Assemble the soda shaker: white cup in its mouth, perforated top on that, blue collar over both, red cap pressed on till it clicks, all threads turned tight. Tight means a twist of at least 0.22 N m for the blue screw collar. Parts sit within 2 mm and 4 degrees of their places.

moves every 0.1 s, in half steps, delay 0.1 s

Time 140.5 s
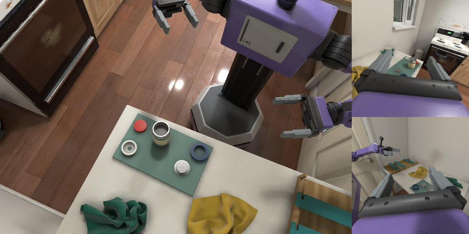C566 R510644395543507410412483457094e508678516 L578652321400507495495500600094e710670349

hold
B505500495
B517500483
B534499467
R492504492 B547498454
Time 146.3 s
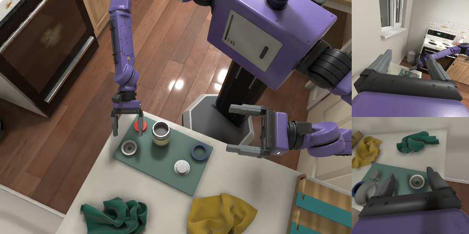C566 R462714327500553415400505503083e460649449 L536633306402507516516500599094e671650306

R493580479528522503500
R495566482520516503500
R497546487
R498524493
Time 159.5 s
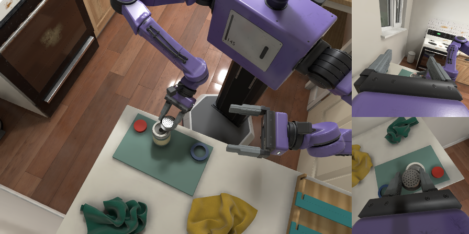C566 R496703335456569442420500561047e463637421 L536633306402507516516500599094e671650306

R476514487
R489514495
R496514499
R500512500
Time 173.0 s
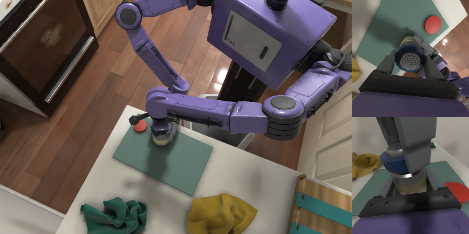C566 R491725330466518408406500534074e464660424 L492711335500600501497499600073e568629311

L502502501498636499500
L502502501498638499500
R500500500 L502502501498638499500
L500502500498638499500
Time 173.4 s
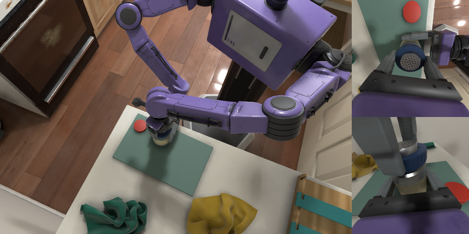C566 R491725330466518408406500534074e464660423 L493712335500600501569499572073e568629310

L500502500498636499500
L500502500498636499500
L502502501500636500500e499494502
L502502501500636500500
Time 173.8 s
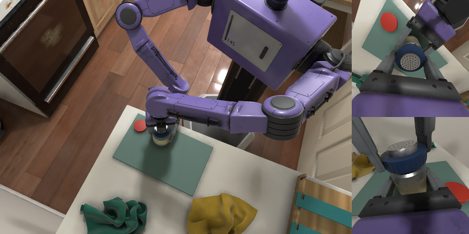C566 R491725330466518408406500534074e464660423 L493712335500600500600500502073e568629311

L502502501500636500500
L502502501500636500500
L500502500500636500500
L500502500500628500500
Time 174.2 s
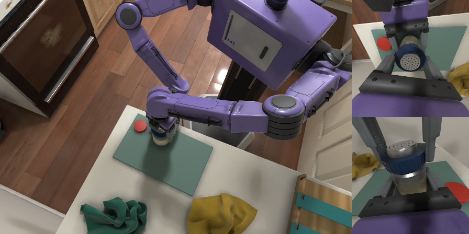C566 R491725330466518408406500535074e464660423 L493712335500600500572500431073e568628311

L500502500500592500500
L500502500500550500500
hold
hold
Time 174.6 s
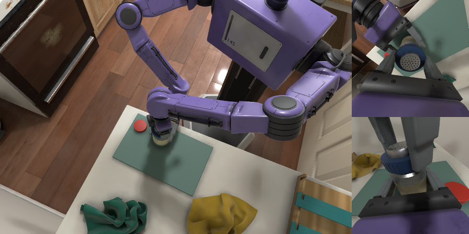C566 R491725330466518408406500535074e464660423 L493712335500600500529500404073e568628310

hold
hold
L500502500500498500512
hold
L500500500
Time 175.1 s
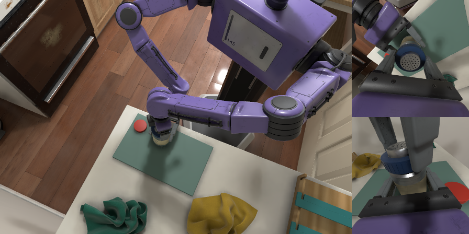C566 R491725330466518408406500535074e464660423 L493712335500600500529500404085e568628310

hold
L500498500500476500500
L500498500500432500500
L498500499500392500500
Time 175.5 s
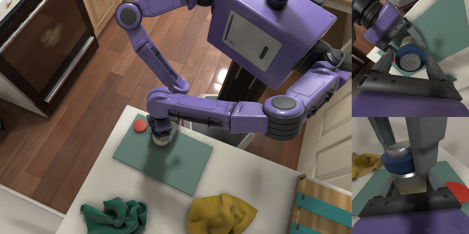C566 R491725330466518408406500535074e464660423 L493712335500600500532500405085e568628310

L498500499500368500500
L500500500500362500500
L502500501499360502500e499494502
L502500501499360502500
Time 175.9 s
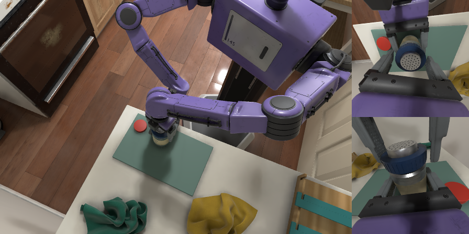C566 R491725330466518408406500535074e464660423 L493712335500600500584500446085e568629311

L500500500501360502500
L500498500501360502500
L500498500501360502500
L500498500500360500500
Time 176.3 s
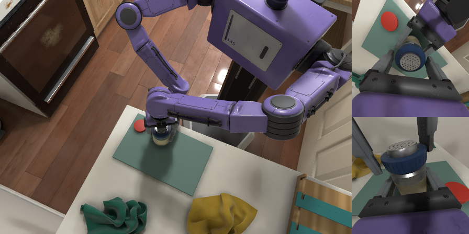C566 R491725330466518408406500535074e464660423 L493712335500600500594500534085e568628311

L500500500500360500500
L500500500500360500500
L502500501499360502500e502496501
L502500501501360502500
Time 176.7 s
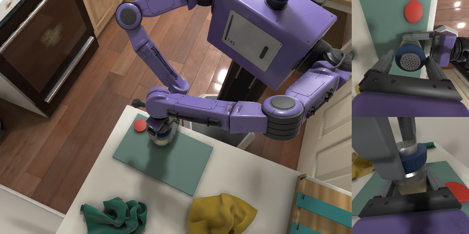C566 R491725330466518408406500535074e464660423 L493712335501600500549500587085e568629311

L500500500501360502500
L500500500499358502500
L500500500500360500500
L500500500500360500500
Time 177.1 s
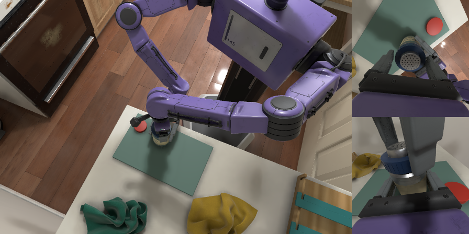C566 R491725330466518408406500535074e464660423 L493712335500600500471500596085e568629310

L500498500502360501500
L500498500499360502500e499494502
L500500500499360502500
L501500502500360500500
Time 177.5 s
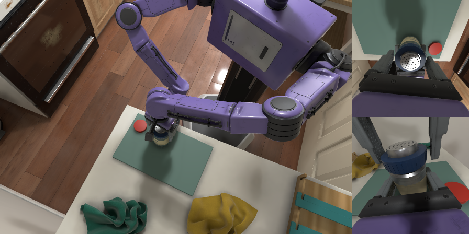C566 R491725330466518408406500535074e464660423 L493712335500600500410500544085e568629310

L500500500502358501500
L500500500502384501500
L501500498500426500500
hold
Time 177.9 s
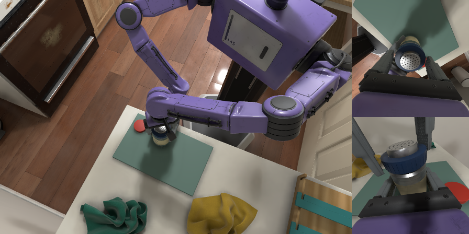C566 R491725330466518408406500534074e464660423 L493712335500600500406500467085e568629310

hold
L500498500500500500481
hold
hold
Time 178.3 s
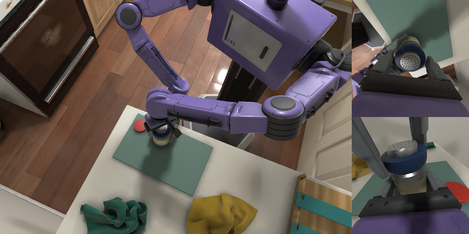C566 R491725330466518408406500534074e464660423 L493712335500600500411500454077e568629310

hold
L500500500500524500500
L500500500500568500500
L500500500500608500490
